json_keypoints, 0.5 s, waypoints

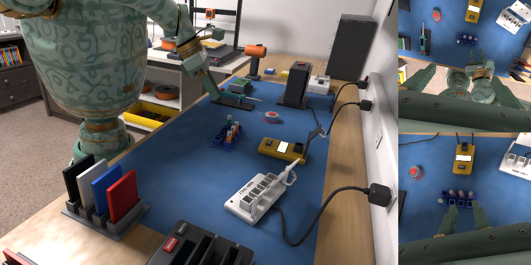R 477 -21 161, 50 17 -85, 34 -94 1, 30. L 474 35 413, 0 0 -100, 0 -100 0, 110. Camera 736 -655 415, -38 79 -49, 89 45 4
{"right": {"points": [416.4, -41.6, 262.5, 468.1, 2.4, 160.4, 485.2, -44.7, 161.0]}, "left": {"points": [474.5, 35.1, 532.9, 474.5, -29.9, 412.9, 474.4, 100.1, 413.0]}}

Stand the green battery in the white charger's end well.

{"right": {"points": [431.2, 49.2, 177.2, 487.7, 97.0, 79.5, 506.6, 50.5, 80.5]}, "left": {"points": [474.4, 34.9, 532.9, 474.4, -30.1, 412.9, 474.4, 99.9, 412.9]}}
